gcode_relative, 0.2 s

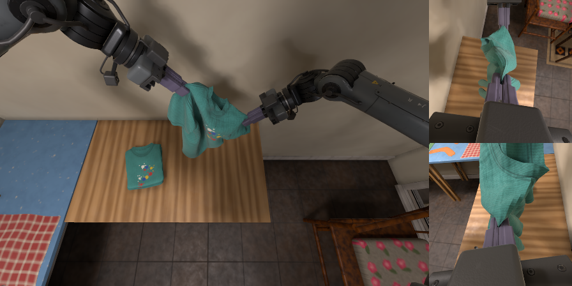R 516 -105 445, -20 81 -55, 97 24 -1, 3. L 516 80 598, 0 -62 -78, -100 0 0, 4. Base. Head 0 66. Camera 219 0 926, 41 0 -91, 0 -100 0

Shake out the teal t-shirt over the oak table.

T1 G91 G1 X-2.4 Y-5.8 Z19.6 A-5.5 B-1.0 C-2.8 S0.0
T2 G91 G1 X-2.0 Y7.1 Z-5.9 A2.0 B0.0 C0.1 S0.0
